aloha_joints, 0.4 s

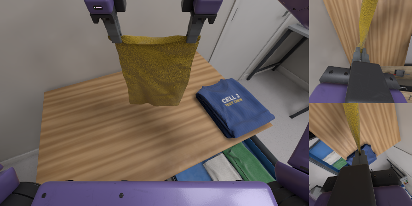R joints 124 30 95 86 -19 -138 23, 487 -109 1286, 20 0 -98, 98 -2 20, 4. L joints 147 27 65 86 -14 -112 -4, 490 112 1285, 20 -1 -98, -98 1 -20, 7. Torso joints 777. Base. Head 0 56. Camera 121 0 1481, 56 0 -83, 0 -100 0
[2.563, 0.478, 1.132, 1.501, -0.248, -1.959, -0.065, 0.07, 2.171, 0.530, 1.665, 1.503, -0.328, -2.401, 0.398, 0.05, 0.777, 0.000, 0.000, 0.000, 0.000, 0.976]

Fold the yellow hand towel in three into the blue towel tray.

[2.604, 0.469, 1.123, 1.489, -0.194, -1.996, -0.035, 0.07, 2.218, 0.520, 1.649, 1.477, -0.272, -2.426, 0.393, 0.00, 0.777, 0.000, 0.000, 0.001, 0.000, 0.976]
